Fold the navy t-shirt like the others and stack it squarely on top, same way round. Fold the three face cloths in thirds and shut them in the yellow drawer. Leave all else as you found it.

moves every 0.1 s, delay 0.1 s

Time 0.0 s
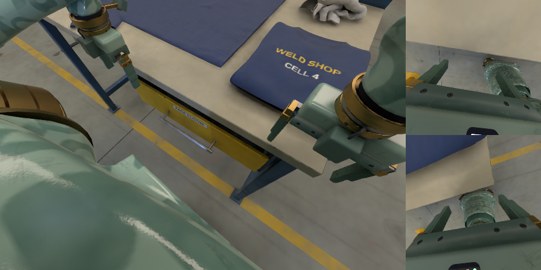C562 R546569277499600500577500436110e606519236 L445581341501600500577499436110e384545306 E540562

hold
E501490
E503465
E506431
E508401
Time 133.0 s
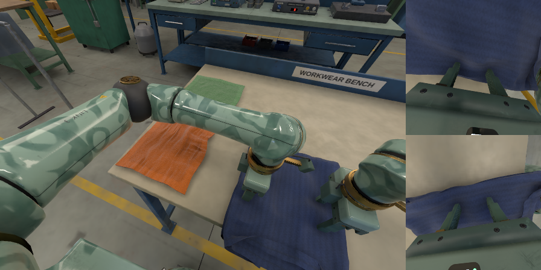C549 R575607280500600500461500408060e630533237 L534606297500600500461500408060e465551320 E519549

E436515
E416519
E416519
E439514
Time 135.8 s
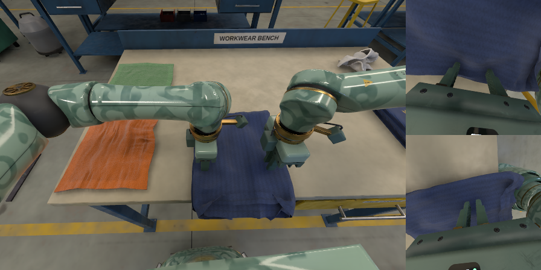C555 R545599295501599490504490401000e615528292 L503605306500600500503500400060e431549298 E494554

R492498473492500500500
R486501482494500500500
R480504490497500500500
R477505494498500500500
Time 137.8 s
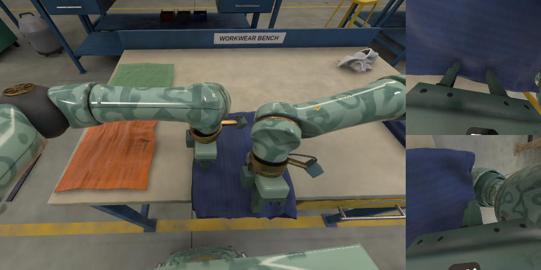C555 R533606269500589455504455411000e603541301 L503605306500600501503501400060e431549298 E494554

R501500484491499498500
R503492489493500499500
R504484495495500500500
R505480498497500500500
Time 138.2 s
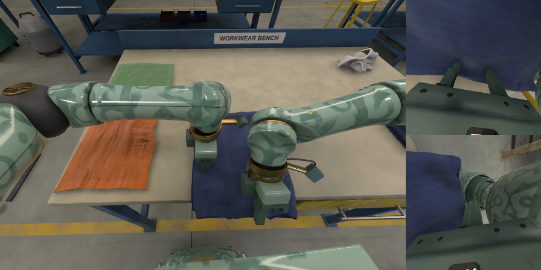C555 R534603264502584445504445416000e604542300 L503605306500600500503500400060e431549298 E494554

R504481498497500499500
R503488498
hold
hold
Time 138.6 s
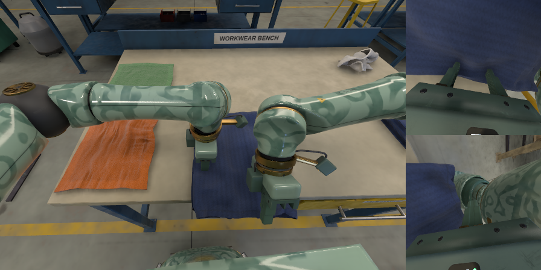C555 R535597264502582443503443418000e605540299 L503605306500600500503500400060e431549298 E494554

hold
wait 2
R499499500500500500520 L496484499
R499497501500500500535 L490469499
R500495503 L480471502503500497500
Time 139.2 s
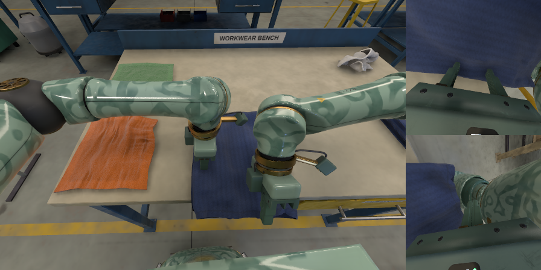C555 R535597264502582443503443418015e605540299 L502600306500600500503500400060e430547299 E494554

R502495504500500500520 L472482506506500494503e461499491
R501495505 L468488508507500493500
R501495505500500500515 L467489508507500493503
R502495505 L468488508508500493500
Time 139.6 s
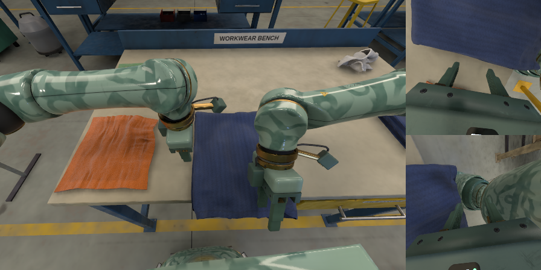C555 R535595266502582443503443418065e606538299 L488592309510599511504510401065e411545294 E494554

R502495504 L470489507507500493500
R501497502 L481493504504500496500
hold
hold
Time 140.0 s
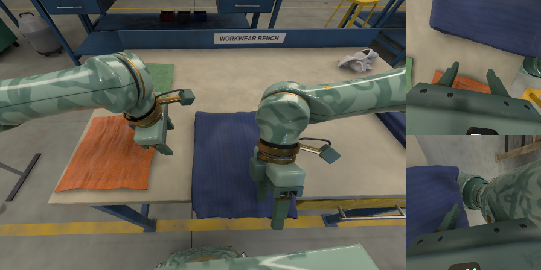C555 R536594268502582443503443418065e607537299 L479589311517597518505517402065e400546288 E494554

hold
hold
hold
B495498499
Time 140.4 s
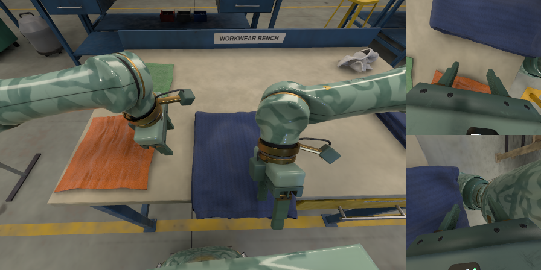C555 R536594268502582443503443418065e607537299 L479589311517597518505517402065e400546288 E494554

B485495498
B473492496
B463488495
B454485493
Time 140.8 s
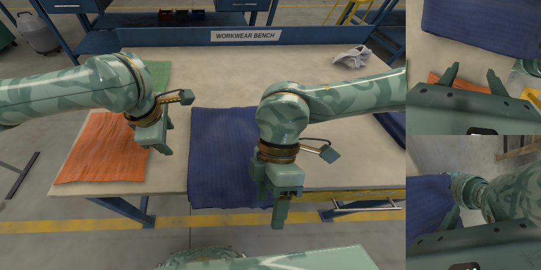C555 R536594268502582443503443418065e606537301 L480589311517597517505517402065e399546289 E494554

B447483492
B441481492
B440481492
B439481491
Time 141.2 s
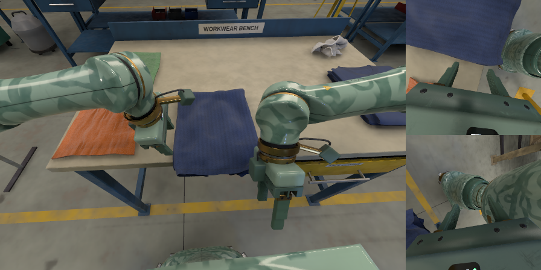C555 R536594268502582443503443418065e606537299 L479589311516597518505517402065e400546288 E494554

B440481491
B445482492
B451484493
B459487494
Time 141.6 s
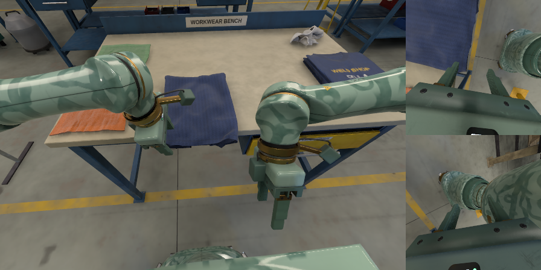C555 R536594268502582443503443418065e606537299 L479589311516597518505517402065e400546288 E494554

B469490496
B479493497
hold
hold
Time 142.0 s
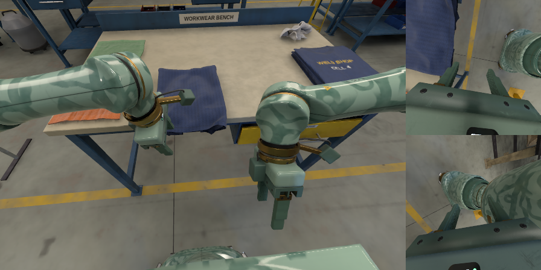C554 R536594268502582443503443418065e606537299 L479589311516597518505517402065e400546288 E494554

hold
hold
hold
hold
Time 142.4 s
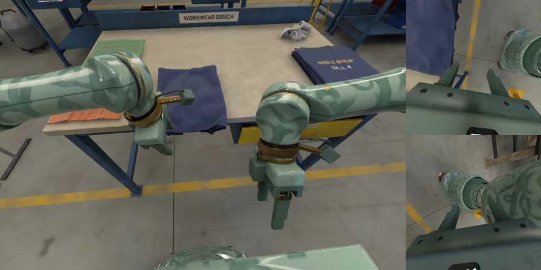C555 R536594268502582443503443418065e606537299 L479589311516597518505517402065e400546288 E494554

hold
hold
hold
L497502502507501498500
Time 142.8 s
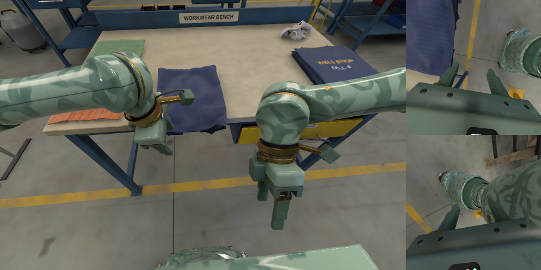C555 R536594268502582443503443418065e606537299 L479589311516597517505517402065e400546288 E494554

L493505504513502496500
L491505504515502496500
L492505505516502496500
L493505505516501496500
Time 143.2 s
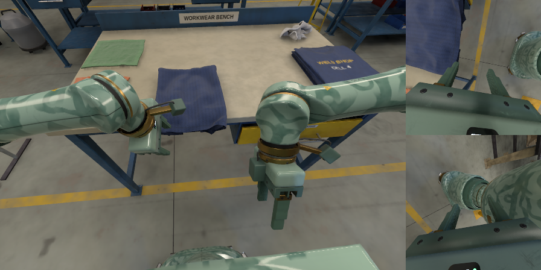C555 R536594268502582443503443418065e607537299 L476591313522590537504537407065e394553281 E494554

L492505505516502496500
L491504504516502496500
L492504504516502495500
L492504504516502495500
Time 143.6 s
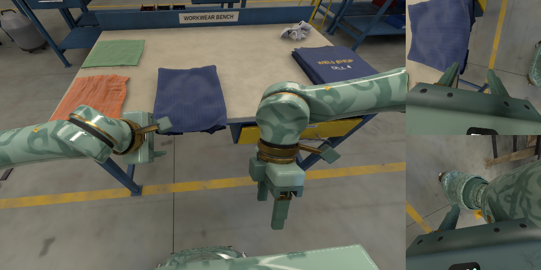C555 R536594268502582443503443418065e607537299 L472593316529577557505558419065e386561271 E494554

L492504504516501496500
L492504504516501496500
L492504504516502496500
L495504501516501498500
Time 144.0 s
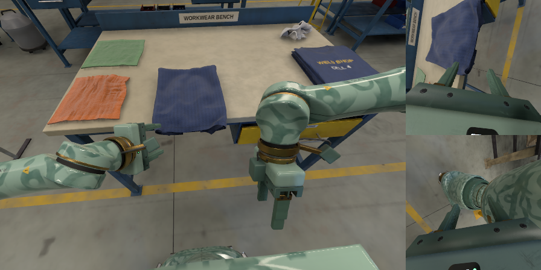C555 R536594268502582443503443418065e607537299 L469596318534560572507575434065e380567259 E494554

L499504498516500500500
L502505497517500501500
L502505497517500502500
L501505497516500502500
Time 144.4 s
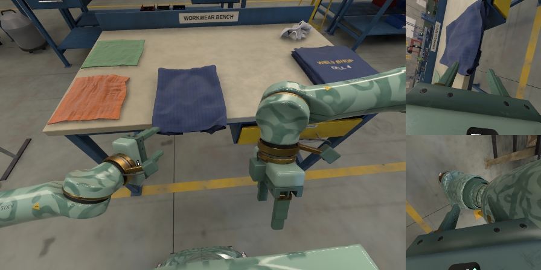C555 R536594268502582443503443418065e607537299 L469598317533542585505589454065e381574251 E494554

L501505496516500502500
L502505496517500501500
L502504496517500501500
L502504495517500501500
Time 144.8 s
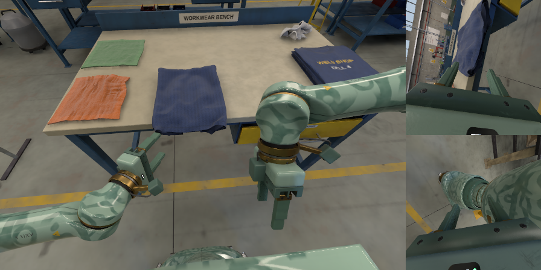C555 R536594268502582443503443418065e607537299 L469601316533524592503596474065e382579246 E494554

L502504495515500502500
L501503497510500501500
hold
L500499500
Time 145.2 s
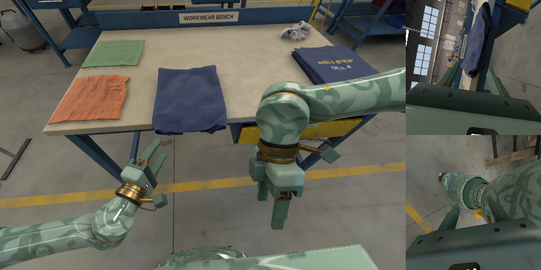C555 R536594268502582443503443418065e607537299 L469603314532508594501600491065e384584242 E494554

hold
hold
hold
L500499500
hold
L500499500
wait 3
R497501499500501501500
R493502498499502503500
